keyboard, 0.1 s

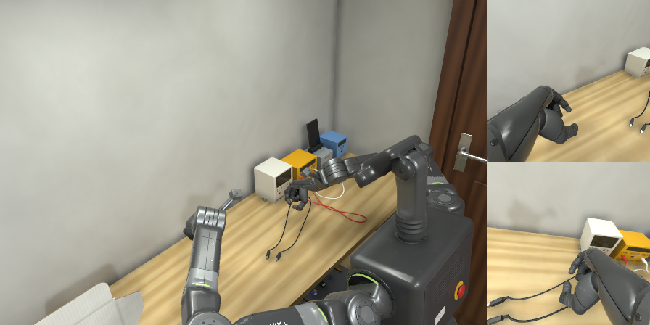R 102 916 1189, -40 89 -23, -48 1 88, 8, tips 18 31 106, 18 64 108, 6 44 74, -10 40 66, -21 39 59. L -145 781 906, 22 92 31, 69 8 -72, 14, tips 15 -27 124, 15 -68 125, 6 -43 74, -10 -40 66, -21 -39 60. Base. Camera 1012, -4 52 86, 100 7 0

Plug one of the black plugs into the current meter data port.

R> a7 f2 s12 q4 l1
